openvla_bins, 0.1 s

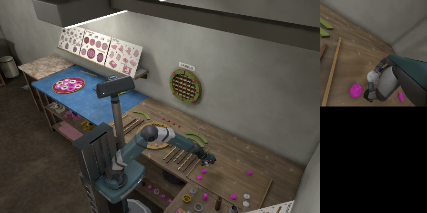R 340 415 1648, 2 81 59, 97 -16 18, 20, tips 17 22 106, 17 70 107, 6 45 62. Base. Camera 1393, -1 -81 -59

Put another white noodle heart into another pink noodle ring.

113 120 136 128 123 125 13 128 128 128 128 128 128 128 128 128 128 128 128
